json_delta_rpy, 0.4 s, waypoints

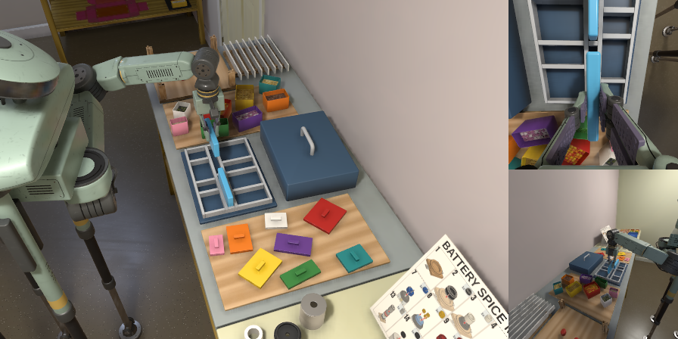R 519 314 135, 0 0 -100, -97 -24 0, 16. Base. Camera 602 -815 1082, 3 71 -70, 100 -5 -1

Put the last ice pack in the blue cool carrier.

{"arm": {"position": {"x": 4.0, "y": -12.0, "z": -5.0}, "rotation": {"roll": -0.3, "pitch": 0.0, "yaw": -0.3}, "grip": 0.00}}
